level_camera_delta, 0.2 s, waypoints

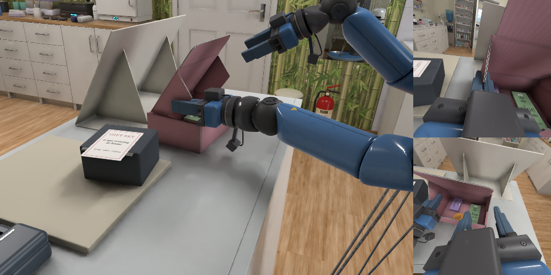R 113 164 847, -80 50 33, 20 -29 94, 52. L -59 273 723, -88 9 47, 47 1 88, 6. Base. Camera 381, 1 44 90, 100 -3 0

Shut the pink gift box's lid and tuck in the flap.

R488467490520476476500 L500500500500500500494 B500500500
